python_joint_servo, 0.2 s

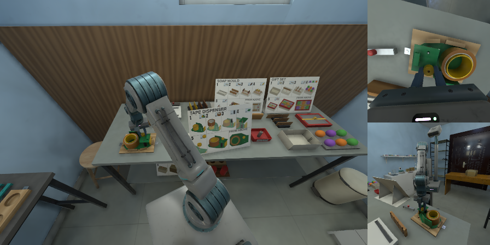R joints -18 40 -3 97 3 43 19, 582 146 87, 1 0 -100, 10 100 0, 25. Torso joints 519. Base. Head -25 46. Camera -3 116 732, 63 -29 -72, -42 -91 0
arm.servo_j([-0.314, 0.692, -0.059, 1.688, 0.054, 0.757, 0.327])
arm.gripper.move(0.025)
torso.move(0.519)
base.move(0.000, 0.000, 0.000)
head.move(-0.437, 0.801)

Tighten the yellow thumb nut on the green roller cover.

arm.servo_j([-0.401, 0.698, -0.177, 1.690, 0.169, 0.768, 0.720])
arm.gripper.move(0.000)
head.move(-0.440, 0.802)
